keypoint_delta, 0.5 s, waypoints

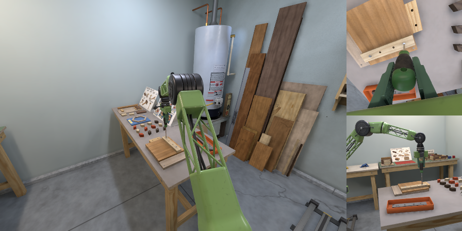R -60 465 998, 0 100 1, -46 0 89, 33. Base. Camera 670, 0 38 92, 100 0 0

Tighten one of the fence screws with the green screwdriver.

R500504501468500502532500494 B500500500
